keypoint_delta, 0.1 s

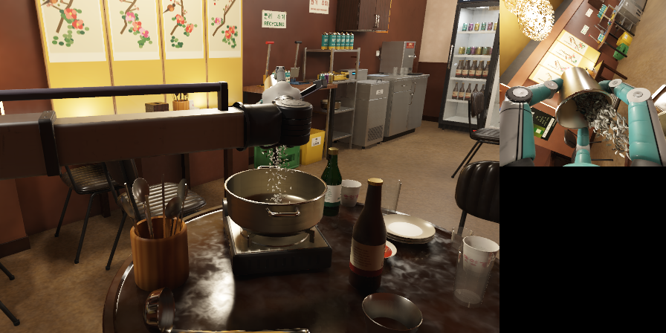R 66 115 917, -4 -8 100, 0 100 8, 54, tips 0 -39 146, 27 18 145, -28 17 145. Camera 513, 0 31 95, 100 0 0

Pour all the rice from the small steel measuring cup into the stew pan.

R500487500501492494500461503t500532487i467479481m533480481
